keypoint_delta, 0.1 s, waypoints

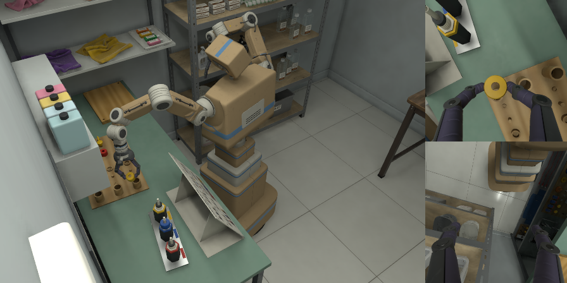R 0 1162 1891, 0 100 0, -68 0 -73, 126, tips 0 -74 146, 0 74 147. L -397 1249 1112, 12 97 -21, -99 10 -11, 34, tips 0 25 145, 0 -26 146. Base. Camera 1400, 0 68 73, 100 1 0

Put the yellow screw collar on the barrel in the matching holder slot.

R500500500499501500499500500i500500500 L558481431576481462533482499t500478492i500534485 B500500500
